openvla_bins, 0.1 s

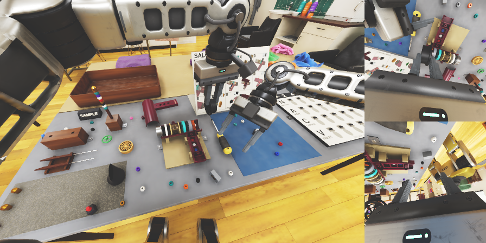R 157 55 375, -49 84 23, 66 53 -53, 75. L 94 -70 391, 4 66 75, -96 24 -16, 21. Base. Head 1 47. Camera 455, 0 -68 -73

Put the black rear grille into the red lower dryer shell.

124 142 125 142 143 117 127 126 135 149 127 128 131 31 128 128 128 128 128
